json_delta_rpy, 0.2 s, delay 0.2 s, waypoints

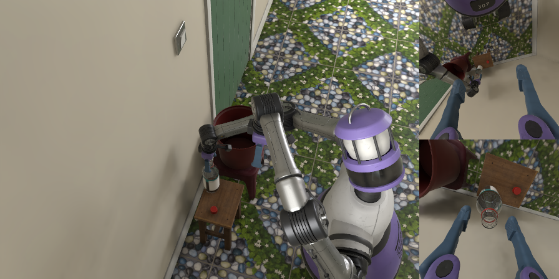R 624 -221 591, 0 0 -100, -3 100 0, 70. L 375 -28 1097, 0 0 -100, 0 100 0, 100. Camera 273 665 2177, 20 -52 -83, -95 -31 -4

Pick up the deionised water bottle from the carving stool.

{"right": {"rotation": {"roll": 0.4, "pitch": 0.0, "yaw": 0.0}, "grip": 0.30}, "left": {"position": {"x": 0.0, "y": 0.2, "z": 0.9}}}
